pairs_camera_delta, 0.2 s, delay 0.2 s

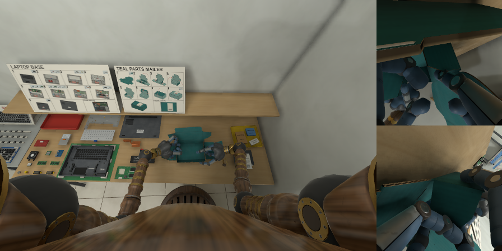R 105 219 1090, -87 24 44, -50 -52 -69, 0, tips 0 33 125, 63 -1 182, -1 37 191, -27 0 189. L -73 153 1105, 72 -15 68, -68 -37 63, 15, tips 0 1 179, 34 -1 132, 0 -34 132, -35 0 132. Base. Head 0 60. Camera 1109, 0 -50 -87

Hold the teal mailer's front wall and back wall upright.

R: position x=+0 y=-1 z=-1 rotation rx=-0.6 ry=+0.0 rz=+0.0 thumb thumb_x=+0 thumb_y=+1 thumb_z=-3 index index_x=-4 index_y=+5 index_z=+0 middle middle_x=+0 middle_y=-6 middle_z=-2 ring ring_x=-6 ring_y=+0 ring_z=+1 | L: position x=+6 y=+11 z=+7 rotation rx=-1.1 ry=+0.9 rz=+0.0 grip=+3 thumb thumb_x=+0 thumb_y=+3 thumb_z=+2 index index_x=+0 index_y=+1 index_z=+0 middle middle_x=+0 middle_y=+0 middle_z=+0 ring ring_x=+1 ring_y=-1 ring_z=+0 | base forward=+0 left=+0 turn_left=+0.0 | head pan=-0.1 tilt=+0.0
